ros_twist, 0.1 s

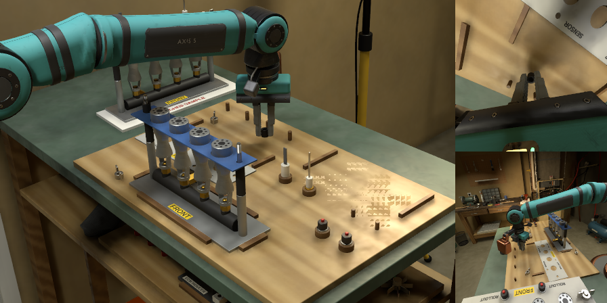R 870 109 898, 0 0 -100, -85 52 0, 15. Camera 218 -1101 1608, 37 79 -48, 89 -44 -5

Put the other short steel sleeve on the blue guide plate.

twist: {linear: {x: -0.118, y: -0.165, z: 0.156}, angular: {x: 0.00, y: 0.00, z: 0.00}}
gripper: {position: 0.000}
